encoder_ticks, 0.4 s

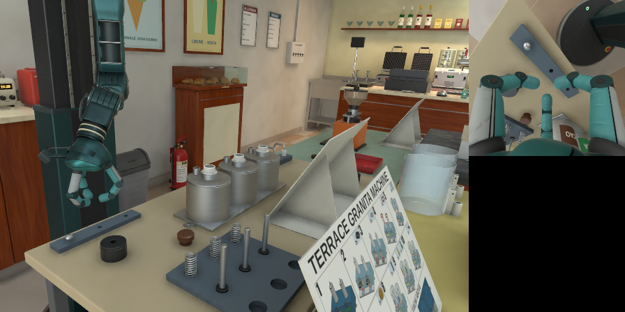R joints 43 -9 103 -21 -60 -146, 282 -236 886, 0 1 -100, -29 96 1, 27, tips 0 -22 136, 19 11 136, -19 11 136. Torso joints 839. Base. Camera 949 -687 1246, -50 82 -29, 84 53 5
2541,1951,3222,1809,1360,392,27,0,-22,136,19,11,136,-19,11,136,839,0,0,2048

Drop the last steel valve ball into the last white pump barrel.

2639,2043,3031,1826,1482,353,27,0,-22,136,19,11,136,-19,11,136,839,0,0,2048
